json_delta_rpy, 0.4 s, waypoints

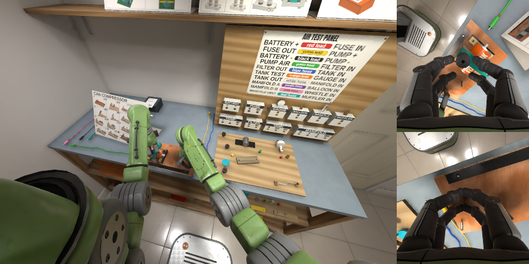R 476 159 32, 0 1 -100, 29 96 1, 0, tips 18 -4 145, 18 5 145, -18 5 145, -18 -4 145. L 463 345 126, 0 0 -100, 81 59 0, 33, tips 18 25 147, 18 -24 147, -18 -21 146, -18 20 146. Base. Camera 106 18 737, 66 15 -74, 23 -97 0

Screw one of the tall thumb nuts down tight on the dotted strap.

{"right": {"position": {"x": -0.8, "y": -2.9, "z": -13.5}, "rotation": {"roll": -0.6, "pitch": 0.0, "yaw": -0.1}, "thumb": {"thumb_x": 0.0, "thumb_y": 25.8, "thumb_z": -15.2}, "index": {"index_x": 0.0, "index_y": -36.1, "index_z": -25.2}, "middle": {"middle_x": 0.0, "middle_y": -35.1, "middle_z": -24.2}, "ring": {"ring_x": 0.0, "ring_y": 34.9, "ring_z": -24.2}}, "left": {"position": {"x": 8.5, "y": 14.8, "z": -1.4}, "rotation": {"roll": 0.0, "pitch": 0.1, "yaw": 54.2}, "grip": 0.25, "thumb": {"thumb_x": 0.0, "thumb_y": -0.9, "thumb_z": 0.3}, "index": {"index_x": 0.0, "index_y": -0.1, "index_z": -0.1}, "middle": {"middle_x": 0.0, "middle_y": -2.3, "middle_z": 0.6}, "ring": {"ring_x": 0.0, "ring_y": 3.4, "ring_z": 0.6}}, "base": {"forward": 0.0, "left": -0.1, "turn_left": 0.0}}
